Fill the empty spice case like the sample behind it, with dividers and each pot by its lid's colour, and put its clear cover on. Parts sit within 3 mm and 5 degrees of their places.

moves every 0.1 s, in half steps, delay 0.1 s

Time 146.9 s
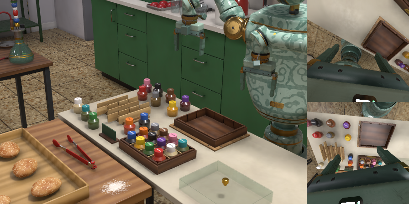C525 R538655707500600499583500445110e559576772 L601678649500600501416499555110e657619604

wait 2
Re495494497 Le500500500
Re491488496 L500502500e501498502
R502502501e488484495 Le501496502
R502502501e486480494 Le503494503
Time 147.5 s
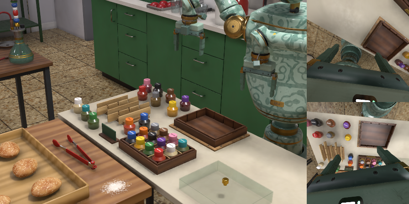C525 R537655707500600499583500445110e558574772 L601678649500600500416500555110e657619604

Re481476493 Le503492503
Re479472491 Le504492505
Re478470489 Le504492505
Re478470489 Le504490505
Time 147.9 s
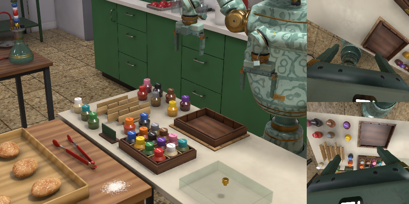C525 R538656707500600499583500445110e554569770 L601678649500600501416500555110e657617605

Re478470488 Le504490505
Re480470487 Le504490507
Re480472487 Le504490507
R501498502e482474488 L500498500e504490505
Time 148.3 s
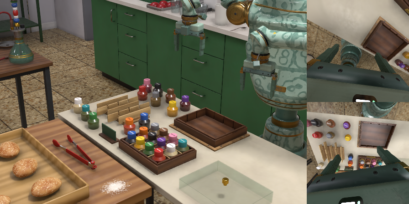C525 R538656707500600499583500444110e549562767 L601678649500600501416500555110e658615607

Re484476488 Le504490505
Re487480489 Le504492505
R502498499e489484491 L501498502e503494503
R502496499e492488494 Le503494503
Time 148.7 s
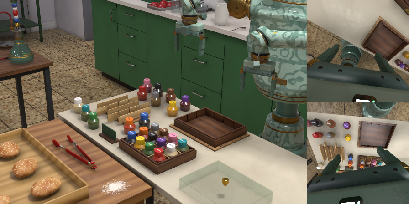C525 R537656707500600499583500444110e546557764 L601678649500600501416500555110e659613608

Re495492497
hold
hold
hold
hold
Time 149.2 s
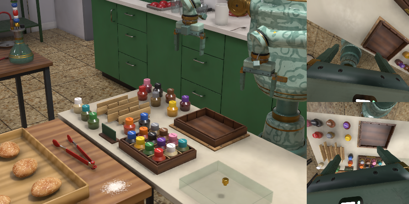C525 R538655707500600499583500444110e544555763 L601678649500600501416500555110e659612608

B500498500
B500493501
L500498500 B500486502
B501479503
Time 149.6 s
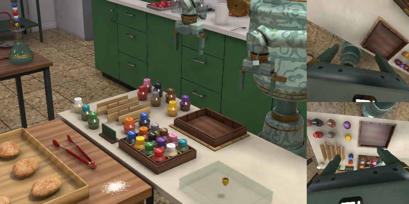C525 R536655707500600499583500445110e543555764 L600678650500600501416499554110e658612609

L497498503 B501472504
B501466505
B501461506
R499500502 B501457506
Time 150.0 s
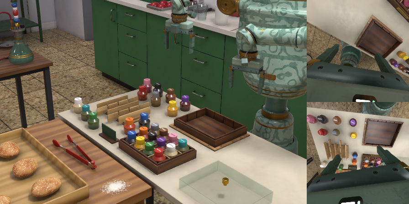C525 R525655713500600499584500446110e533555769 L589678656500600501415500553110e649612615

B501454506
B501453507
B501452507
B501451507
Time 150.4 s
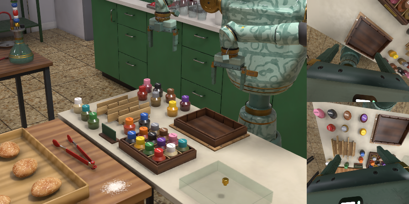C525 R507655721500600499585500448110e515555777 L573678666500600501414500552110e635612626

B501454506
B501457506
B501461506
B501466505
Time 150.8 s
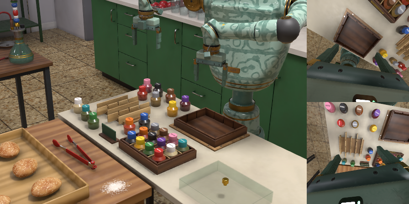C525 R490655729500600499586500449110e496555786 L557678675500600500413500550110e619612637

B501471504
B501477503
B500485502
B500492501
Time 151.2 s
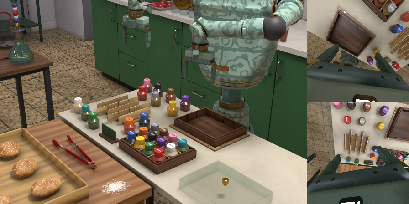C525 R480656734500600499587499450110e484555790 L547678680500600500413500549110e609612643

hold
hold
hold
hold
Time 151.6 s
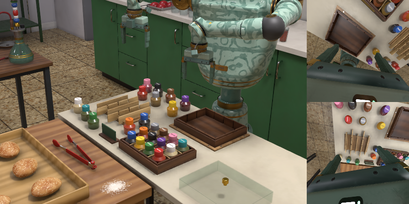C525 R479655734500600499587500450110e482555791 L546678680500600501413500549110e607612644

hold
hold
R495498504498504501500
R483500507496510499500e496512522
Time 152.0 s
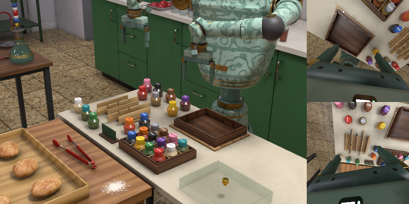C525 R479655734500600499587500450110e482555791 L546678680500600501413500549110e607612644

R472502512494516500500e490524538
R466506518491522498500e489534549
R462512521491528496500e487544558
R461522523490530494500e484556561
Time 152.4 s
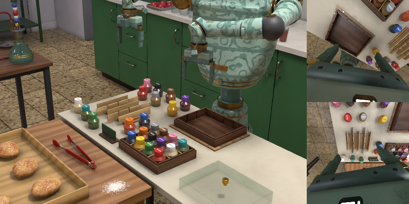C525 R472656737501600493578495438110e481560799 L546678680500600501413500549110e607612644

R463534525490532493500e482570561
R469546521491532490500e478584556
R479560514492528488500e475596544
R492570502494524485500e473604530
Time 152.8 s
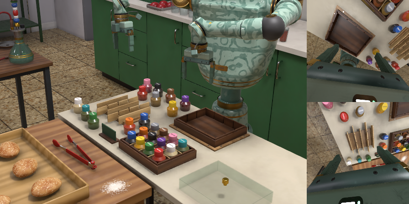C525 R465665742506599485561485422110e476576812 L546678681500600501413500549110e607612644

R504578486498520484500e470608511
R517584472500514485500e468606488
R526582459503508489500e466602468
R530574450506500492500e467588451
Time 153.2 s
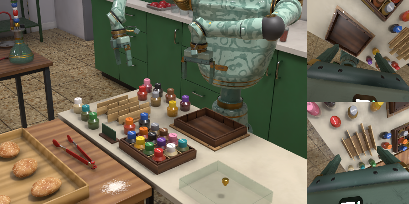C525 R466683738515597482547476415110e470599815 L546678681500600500413500549110e607612644

R530566446510494497500e468578436
R530558446511492503500e471558427
R522544446508488508500e476536422
R514532446510486512500e480524421
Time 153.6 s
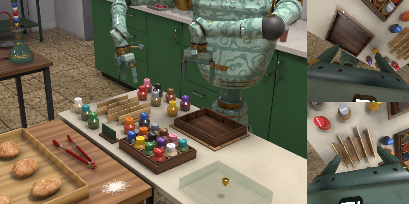C525 R472697726517598489551482416110e463617802 L546678681500600500413500549110e607612644

R506524455511488516500e485516425
R500516463509490516500e489504432
R496508470506490515500e492496444
R493502477504492513500e495494462
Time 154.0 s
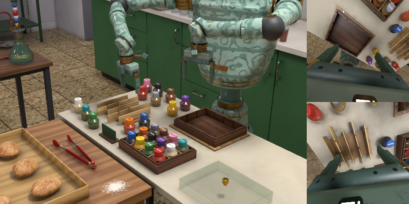C525 R473702716507600498560494420110e459620785 L546678680500600500413500549110e607612644

R494502485503494512500e498494469
R496500493
hold
hold
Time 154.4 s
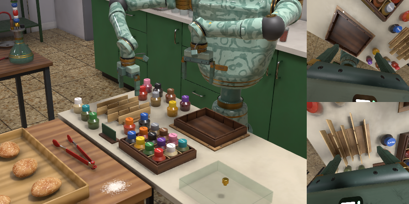C525 R472703713500600500563500422110e458619778 L546678680500600500413500549110e607612644

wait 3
R502498501
hold
hold
R501502502501500502460 L501500498
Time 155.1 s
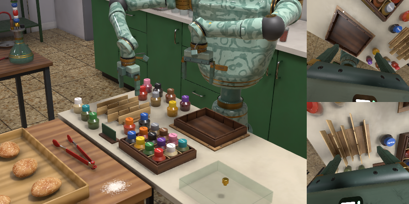C525 R472703713501600500563500422110e458619778 L546678680500600501413500549110e607612644

R501516502500500500460 L511504487
R502534499500500500460 L523510473
R502556499498500501460 L538520450
R500570500499500502477 L551528431
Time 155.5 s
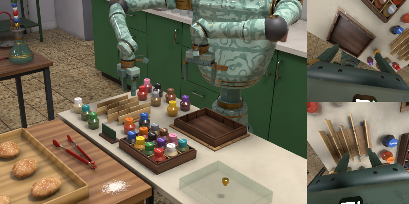C525 R472707713500600500563500422050e459620777 L549679677500600500413500549110e610612643

R500560500 L557530424
R502540501 L559530423
R501520502 L561530421
L560530419e579526494
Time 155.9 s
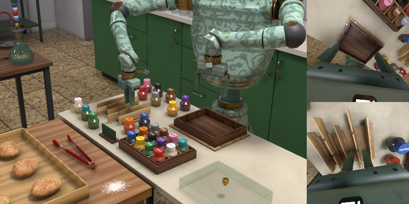C525 R472720713499600500563501422027e460626773 L561686661500600501413499549110e627617638

L559528421
L559530421
L559532421
L560532419
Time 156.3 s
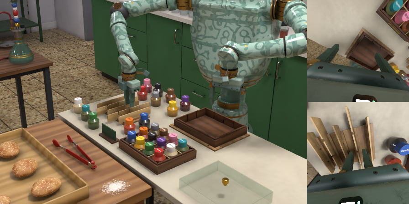C525 R472720713499600500563500422027e460627773 L574693643500600501413500549110e644622637

L561530421
L559530421
L555534424
L552540433
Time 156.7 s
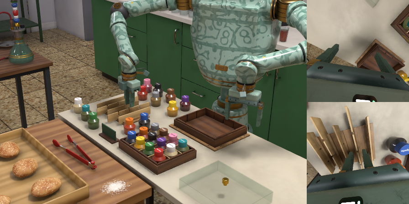C525 R472720713499600500563500422027e460627773 L587700625500600501413500549110e654625639

L533538455
L514532477
R501500502 L504520493
hold
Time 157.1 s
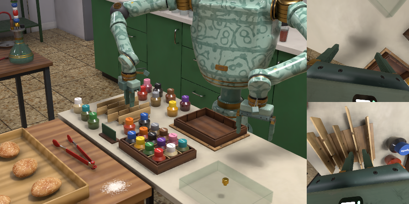C525 R472720713499600500563500422027e460627773 L595708614500600501413500549110e657629641

hold
hold
hold
hold
R498514501
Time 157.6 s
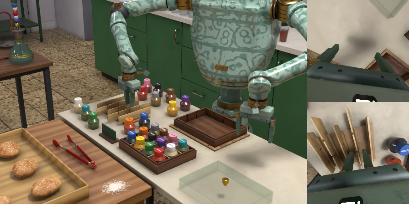C525 R472720713499600500563500422027e460627773 L595709614500600500413500549110e657630641

R494528500
R496532501
R500530500500502500500
R500520500
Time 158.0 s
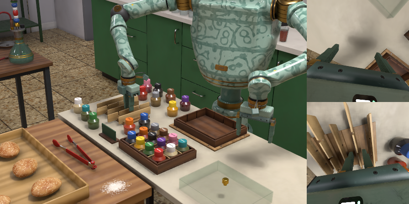C525 R471726713499600500563501422027e460629772 L595709614500600500413500549110e657630641

R500510500500500500474
hold
hold
hold
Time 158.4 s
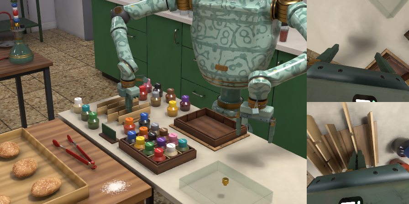C525 R471729713499600500562501422003e461631771 L595709614500600500413500549110e657630641

R501496502
R501480502
R502460499
R510434497500494500500
R521414494500486500500e491458511
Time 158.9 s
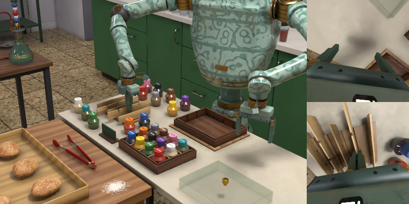C525 R471724713499600500562500422003e460629772 L595709614500600500413500549110e657630641

R550426486500472500500
R578448476499458498500
R596474471501452498500
R604492471502448499500
